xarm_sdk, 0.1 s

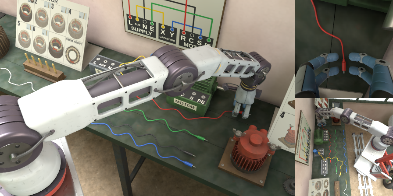R 966 71 17, 0 0 -100, 64 77 0, 22, tips 19 -19 130, 18 19 130, -18 19 130, -18 -19 130. Base. Camera 344 -444 965, 25 60 -76, 91 -41 -2
arm.set_servo_cartesian([966.0, 71.3, 17.0, 179.9, -0.2, 140.0])
arm.set_gripper_position(147)
arm.move_thumb(18.7, -18.8, 130.3)
arm.move_index(18.4, 19.0, 130.4)
arm.move_middle(-18.4, 19.4, 130.2)
arm.move_ring(-18.4, -19.5, 130.1)
base.move(0.0, 0.0, 0.0)

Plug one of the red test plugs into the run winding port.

arm.set_servo_cartesian([965.6, 72.0, -1.3, 180.0, 0.0, 139.8])
arm.set_gripper_position(102)
arm.move_thumb(18.7, -16.5, 130.3)
arm.move_index(18.4, 14.0, 130.4)
arm.move_middle(-18.4, 15.4, 130.2)
arm.move_ring(-18.4, -15.6, 130.1)
base.move(0.0, -0.1, 0.0)
